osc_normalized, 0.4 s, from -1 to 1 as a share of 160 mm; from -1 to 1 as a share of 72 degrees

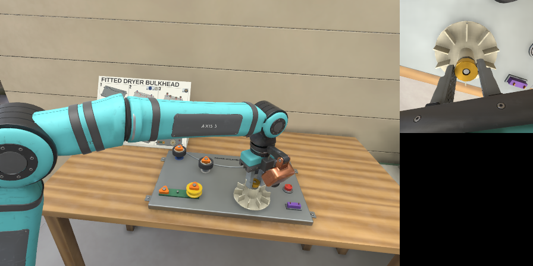R 625 -469 90, 0 0 -100, 80 -60 0, 33. Camera 29 -547 595, 78 36 -50, 44 -90 4

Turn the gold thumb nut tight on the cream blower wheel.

[0.003, 0.001, 0.000, -0.001, 0.001, -0.645, 1.00]
